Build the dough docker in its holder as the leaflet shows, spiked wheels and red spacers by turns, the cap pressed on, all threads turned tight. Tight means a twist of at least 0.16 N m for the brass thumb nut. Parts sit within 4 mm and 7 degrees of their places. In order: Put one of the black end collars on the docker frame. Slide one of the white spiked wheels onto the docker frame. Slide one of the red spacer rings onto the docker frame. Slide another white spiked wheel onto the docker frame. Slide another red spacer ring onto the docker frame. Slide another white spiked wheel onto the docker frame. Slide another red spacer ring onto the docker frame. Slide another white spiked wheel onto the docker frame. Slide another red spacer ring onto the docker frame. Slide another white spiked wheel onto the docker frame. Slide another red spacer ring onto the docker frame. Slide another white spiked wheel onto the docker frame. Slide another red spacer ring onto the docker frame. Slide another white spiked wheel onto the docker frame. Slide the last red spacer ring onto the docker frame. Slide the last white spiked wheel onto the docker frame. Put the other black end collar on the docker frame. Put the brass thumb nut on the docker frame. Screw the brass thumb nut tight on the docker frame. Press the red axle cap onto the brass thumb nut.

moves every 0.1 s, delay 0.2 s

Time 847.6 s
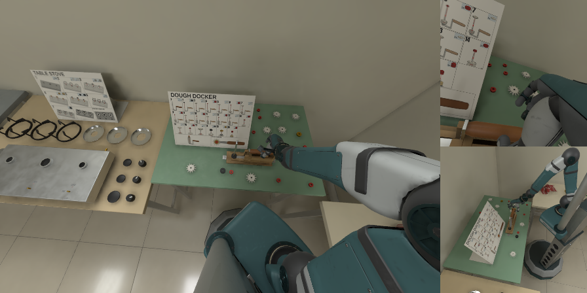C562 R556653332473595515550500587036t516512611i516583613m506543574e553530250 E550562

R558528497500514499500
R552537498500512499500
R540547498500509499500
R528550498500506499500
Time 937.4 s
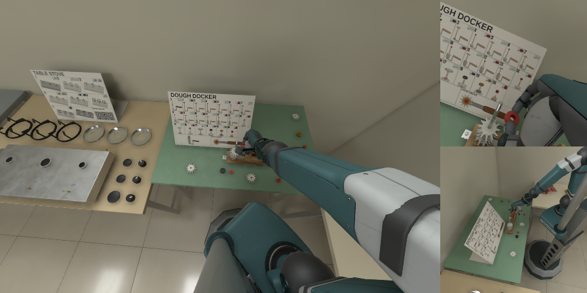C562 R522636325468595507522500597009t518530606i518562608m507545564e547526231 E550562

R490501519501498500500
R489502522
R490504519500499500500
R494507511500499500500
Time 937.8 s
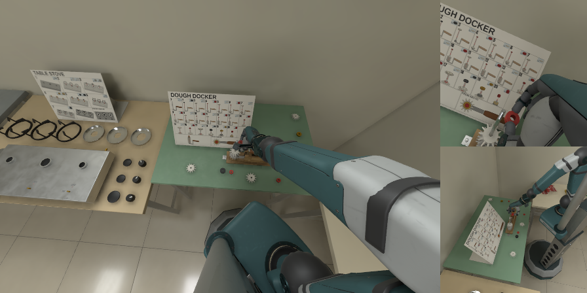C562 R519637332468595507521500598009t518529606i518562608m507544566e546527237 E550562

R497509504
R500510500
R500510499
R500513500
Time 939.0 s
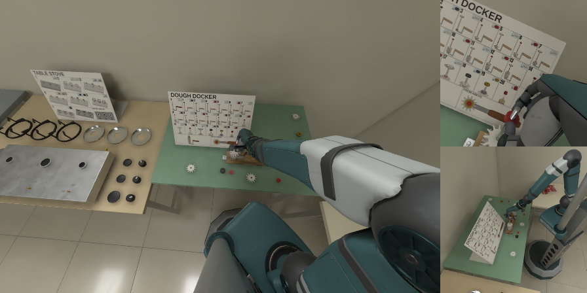C562 R517648335468595507520500598009t518529606i518562608m507544566e543530249 E550562

R500511500
R500523500
R500534500
R500538500
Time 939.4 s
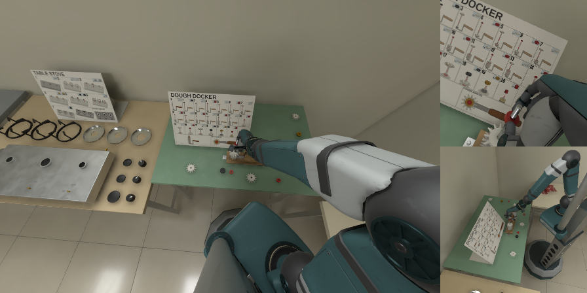C562 R517653335468595506520500598009t518529606i518562608m507544566e542532254 E550562

R500532499
R500521500i500498499
R501510500i500499500
R501503500t500499500i500501500
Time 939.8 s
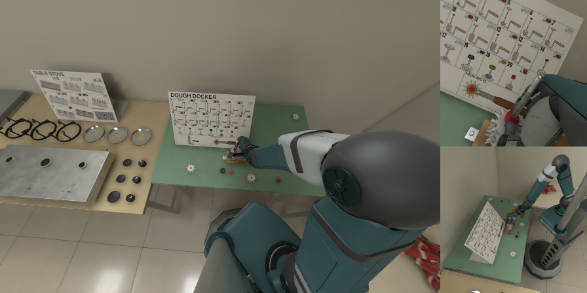C562 R517665335468595506520500598009t518529606i518562608m507544566e540537265 E550562

Rt500496501i500503500
Rt500495500i500505499
Ri500504500
Rt499499500i499504500m500499503
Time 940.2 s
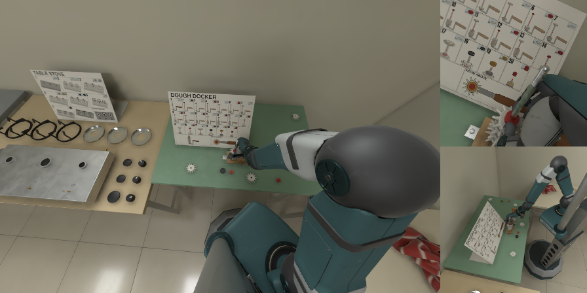C562 R517666335468595507520500598014t518526607i518565608m507544566e540538266 E550562

Ri499502500m500499505
Rt500501500m500500506
hold
Rm500500503
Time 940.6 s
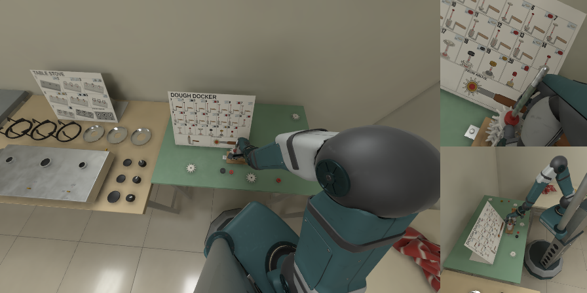C562 R517666335468595507520500598016t517525607i517569608m507543570e540538266 E550562

hold
hold
R505490499500501500500
R513480498500503500500
R532477500500508500500
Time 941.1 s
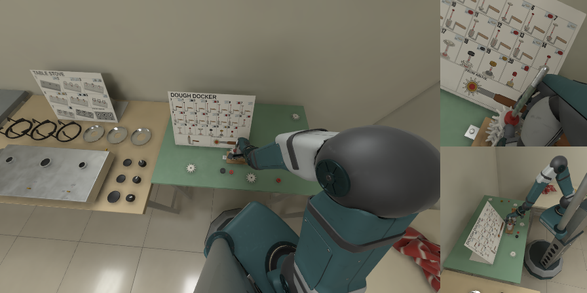C562 R518665334468595507520500598016t517525606i517569608m507543574e540537264 E550562

R550481505500513500500t499494500i499506500
R558489519500515500500t497486506i498514506
R559497531500514500500
R558503538499513499500
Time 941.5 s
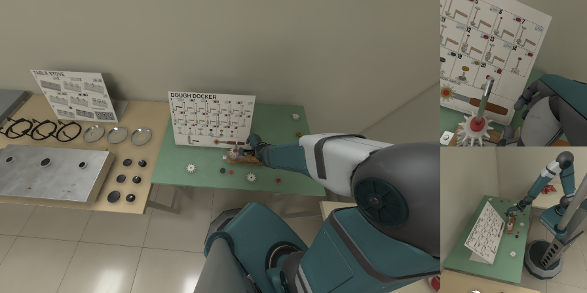C562 R535657338469594512535500594025t516519608i516575610m507543574e547533258 E550562

R558505539500512499500
R559507539500512500500
R559509539500511500500t501500500
R558511539501510499500
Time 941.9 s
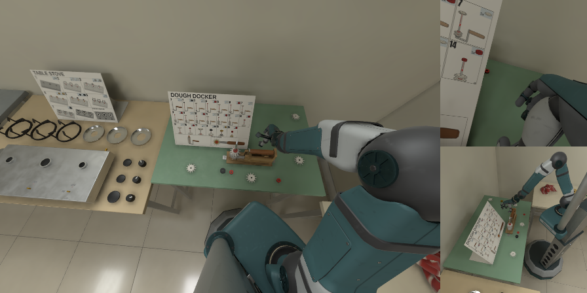C562 R557659354471594516551501586037t514511612i515582614m507543574e554538267 E550562

R558513539501509499500
R558515538501509499500
R557516538501508500500
R556517538501508500500
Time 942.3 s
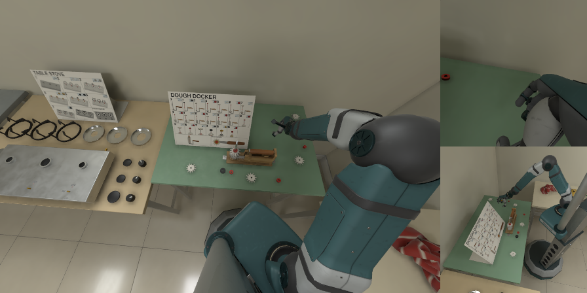C562 R579664370474595520562501579036t515512612i515582614m507543574e563548279 E550562

R555519538501507500500
R555521538501506499500
R555522537501506499500
R554523536501506499500
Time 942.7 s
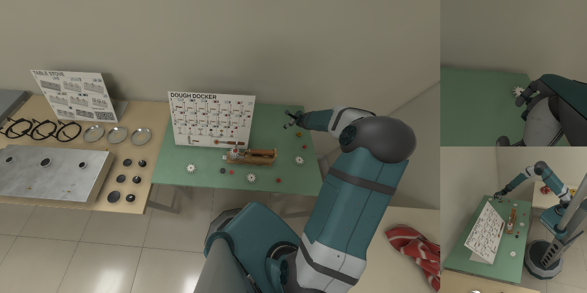C562 R601671386476595522569501572036t515512612i515582614m507543574e573563289 E550562

R551523534501505500500
R541519527501504500500
R529514519
R515507509501501499500
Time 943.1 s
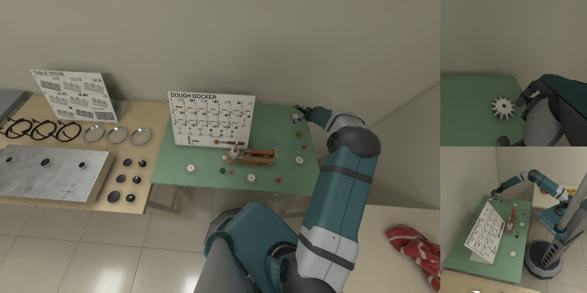C562 R620679399478595523574501567036t515512612i515582614m507543574e582584296 E550562

R506503503
hold
hold
hold
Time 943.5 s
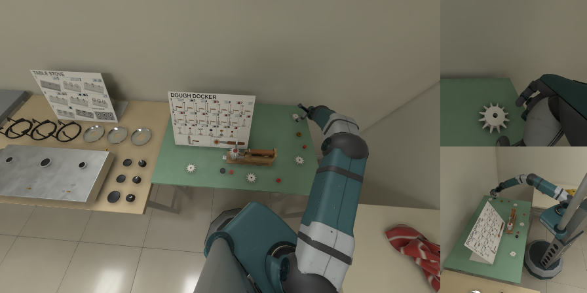C562 R624681402478595524575500566036t515512612i515582614m507543574e584590297 E550562

hold
R497504507500499500500
R493508514
R492511517500498500500
R494512515
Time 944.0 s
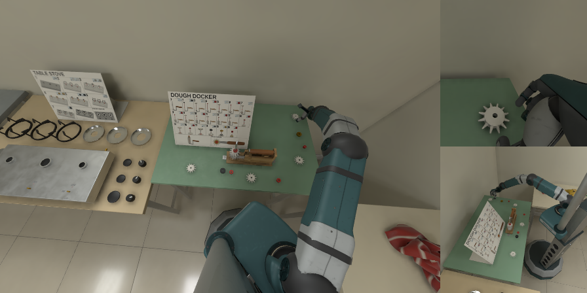C562 R624682403478595524575500567036t515512612i515582614m507543574e584591298 E550562

R496513509
R498512503
R499507501
R500502500500500500500
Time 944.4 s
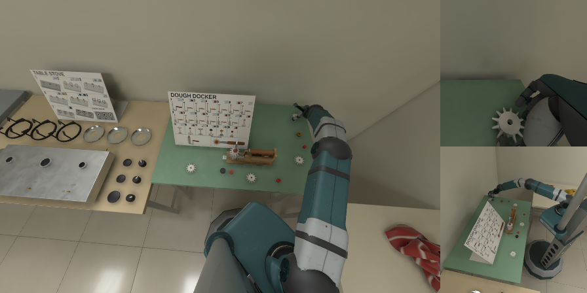C562 R622687408478595524573500568036t515512612i515582614m507543574e583601300 E550562

hold
Rt501505495i501495494
hold
Ri501496496
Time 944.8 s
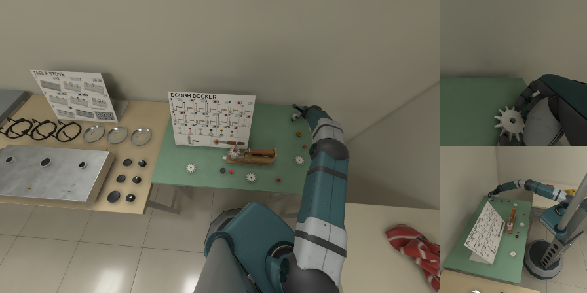C562 R621688409478595524573500568036t515512612i515582614m507543574e583603301 E550562

Rt500504498i500496499
Rt500505499i500495500
Rt501505499i501495499
Rt501504500i501495500
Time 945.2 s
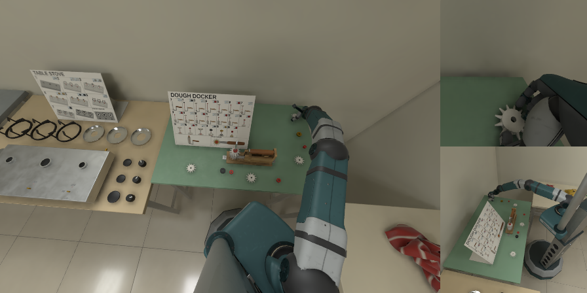C562 R621689409478595524573500568026t516518607i516575608m507543574e583603301 E550562

Ri501495500
Ri500495500
Rt499498500i500495500
Rt500499500i500499500
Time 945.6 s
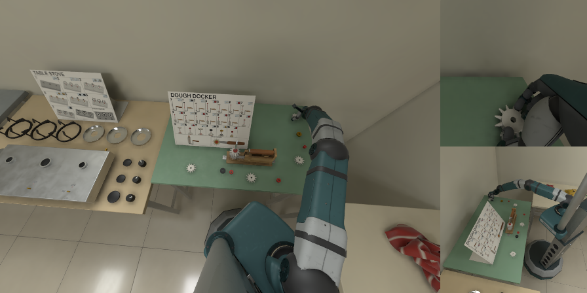C562 R621688409478595524573500568019t517522607i517570608m507543574e583603301 E550562

Rt500503499i500498499m500500499
Rt500505499m500500497
Rt500505499i500497499
Rt500505498i501495498m500500497
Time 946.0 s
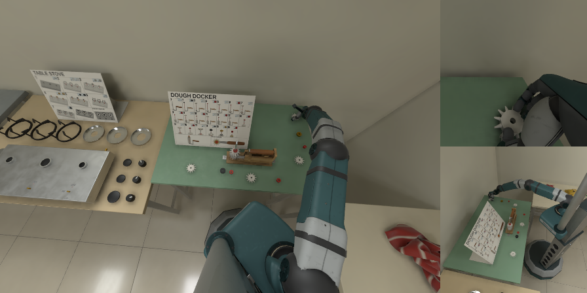C562 R621688409478595524573500568018t517522607i517568608m507543573e583603301 E550562

Ri501494498m500500497
R500501500t500506498i501493498m500500497
R500499500
R499489499t500507497i501492497m500500497
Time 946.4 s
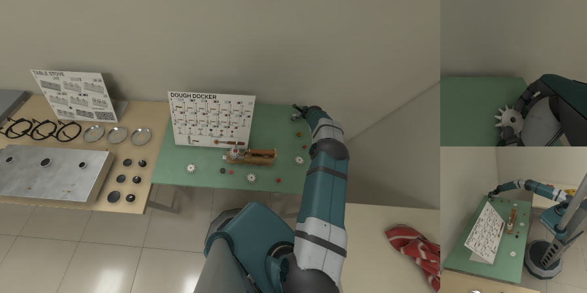C562 R621688409478595524573500568018t517523607i517568608m507544569e583603301 E550562

R495479496
R482472485500498500500m500500497
R467474471500497500500
R457475463500496500500m500501498
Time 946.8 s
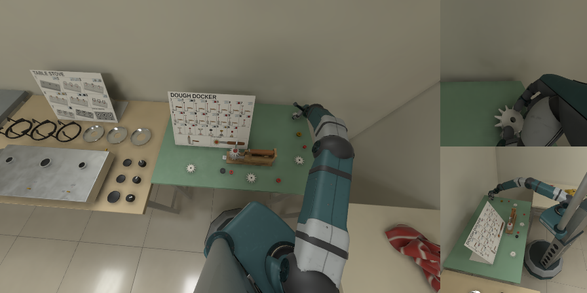C562 R618682406477594524573500569018t517523607i517568608m507544566e581592299 E550562

R454477460500495500500
R454477460499495500500
R453478460499495500500
R453478461499495500500
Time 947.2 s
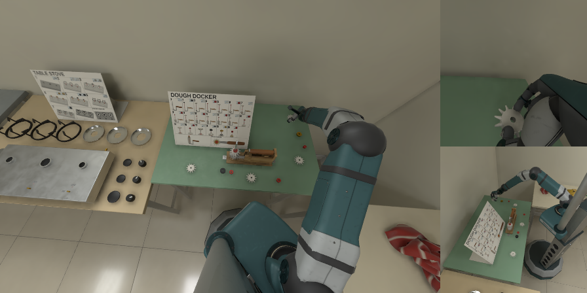C562 R603673392477594523569499573018t517523607i517568608m507545564e576572294 E550562

R452478461499494501500
R452478461499494501500
R452478460499493500500
R451477461499492500500
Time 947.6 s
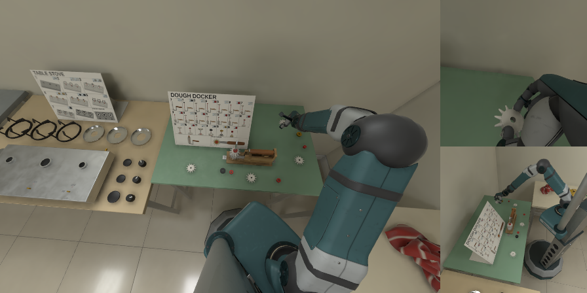C562 R582663374475594521563499578018t517523607i517568608m507545564e565550280 E550562

R451477461499492500500
R451478461499492501500
R451478460499492501500
R451478461499491500500
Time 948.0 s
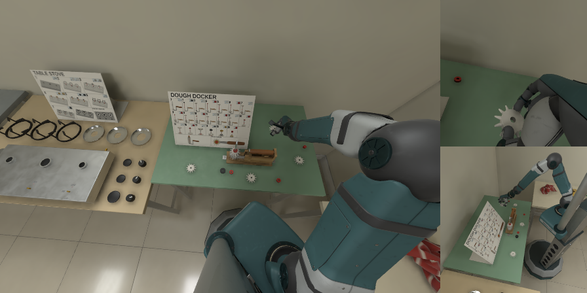C562 R564654357473594518554499584018t517523607i517568608m507545564e556538266 E550562

R451477461499490500500
R451478461499489500500
R451478461499489500500
R451478461499488501500
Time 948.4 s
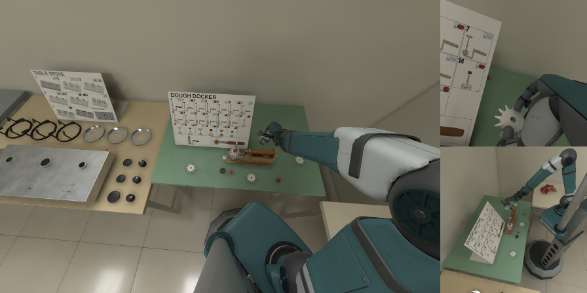C562 R547646343471595515544499590018t517523607i517568608m507545564e551531253 E550562

R453479463499488501500
R462483471499490500500
R472488480499492500500
R483494490
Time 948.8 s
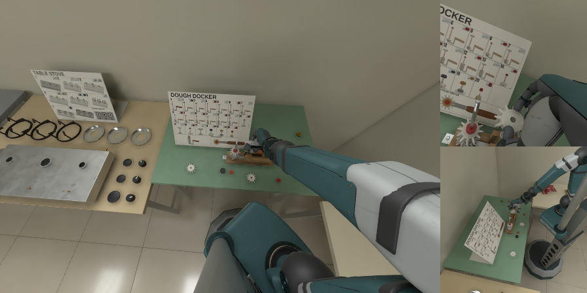C562 R528637326469595509527500596018t517523607i517568608m507545564e548526231 E550562

R491498496500498501500t500506498m500501499
Rt500503498i501495498
hold
Rm500499501
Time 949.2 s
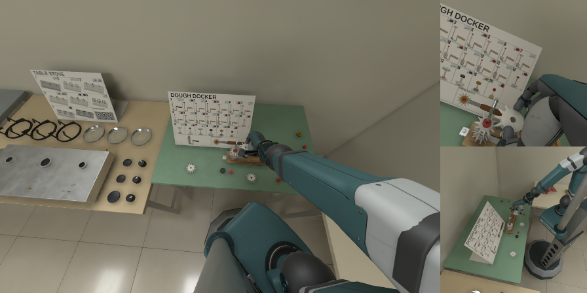C562 R524635323468595508524500597018t517523607i517568608m507545563e548526228 E550562

Rm500499502
Rt499502499
hold
hold
R493500511500499500500
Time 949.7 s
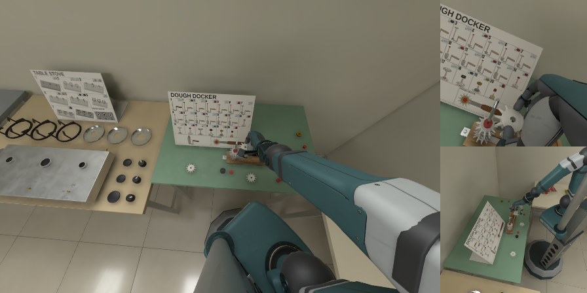C562 R524635323468594508524500597018t517523607i517568608m507545565e548526228 E550562

R487500521500497500500
R483501527500497500500
R484502525500497500500
R489506516
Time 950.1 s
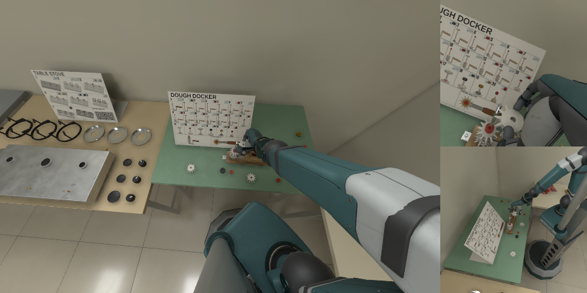C562 R521635328468595507522500598018t517523607i517568608m507545565e547526232 E550562

R495509507
R499510502
R500509500
R500513499
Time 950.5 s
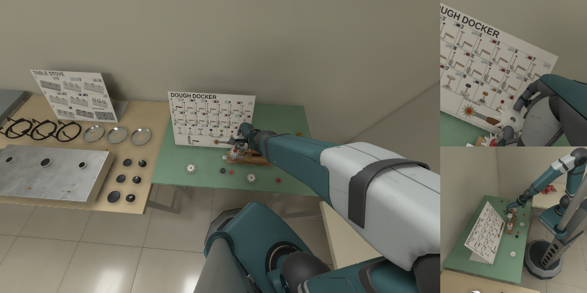C562 R517638335468595506519500598018t517523607i517568608m507545565e545528241 E550562

R500517500
R500517500
R501512500
R501506499
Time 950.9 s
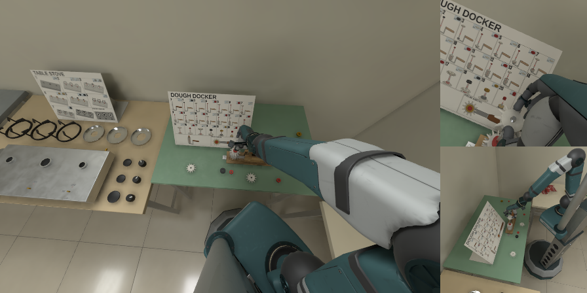C562 R517643335468595506519500598018t517523607i517568608m507545565e544529245 E550562

hold
hold
R500500500
R500502500
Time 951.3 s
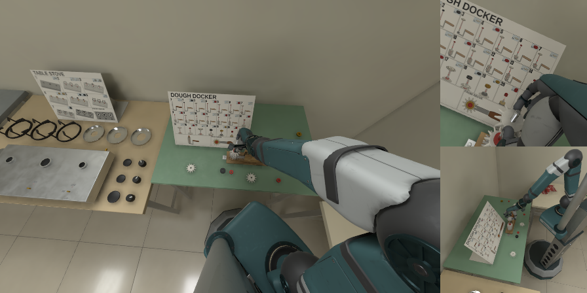C562 R517646335468595506519500598018t517523607i517568608m507545565e543530248 E550562

R500510500
R500520500
R500530500
R500534500
R500529500
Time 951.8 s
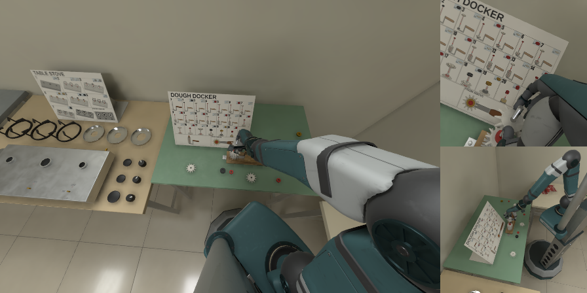C562 R517652335468595506519500598018t517523607i517568608m507545565e542532255 E550562

R500519500i500496499
R501508500t500501500i500499500
R501502500t500499500i500501500
Rt500496500i500503499
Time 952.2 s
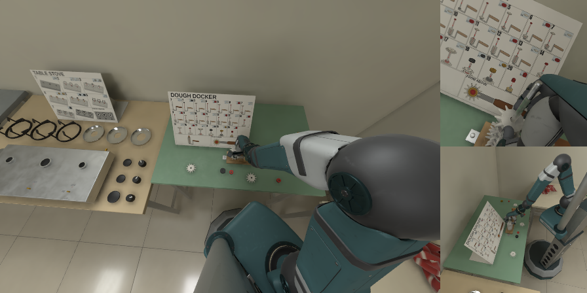C562 R517662335468595506519500598018t517523607i517568608m507545565e540536262 E550562

Rt499494500i499506500
Rt499497500i499505500m500499504
Rm500500506
Rt500501499m500499507
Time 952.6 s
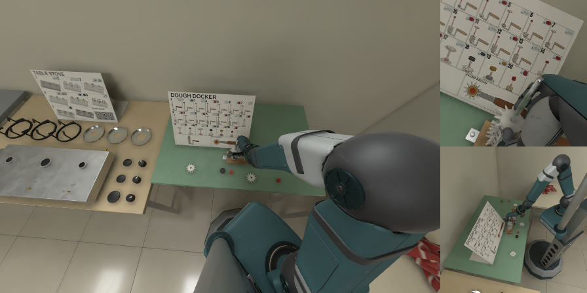C562 R517663335468595506519500598025t516519607i516573608m507544565e540536263 E550562

Rm500500505
hold
Rm500500502
hold
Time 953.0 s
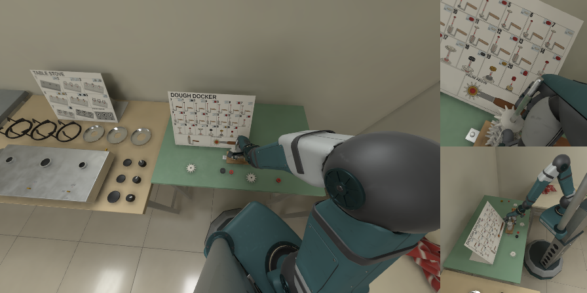C562 R517663335468595506519500598025t516519606i516574608m507544573e540536263 E550562

hold
R504490499500501500500
R512481497500503500500
R530477494500507500500
R548481492500512500500
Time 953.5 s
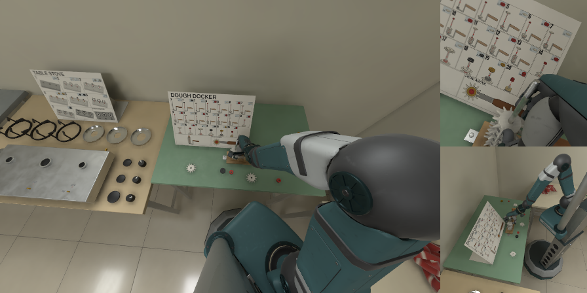C562 R519659334468595507521500598024t516519606i516574608m507543574e542534259 E550562

R559488492500515500500
R560495493500515500500
R549499495500512499500
R536500497500509499500
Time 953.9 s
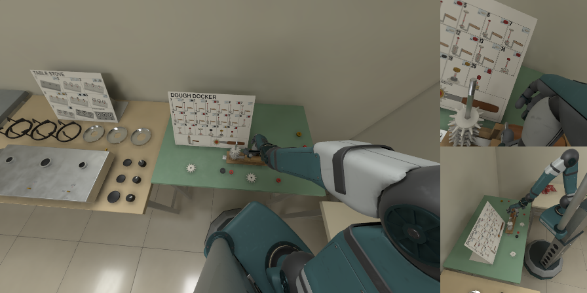C562 R537653332469594512536500593024t516519606i516574608m507543574e547531251 E550562

R521500499
hold
hold
hold
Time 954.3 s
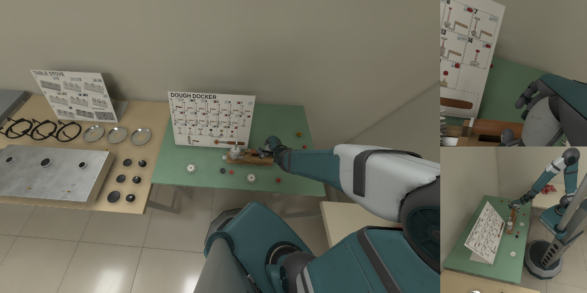C562 R549653331471594515546500589025t516519606i516574608m507543574e551530250 E550562

hold
hold
R501500500
hold
R501500499
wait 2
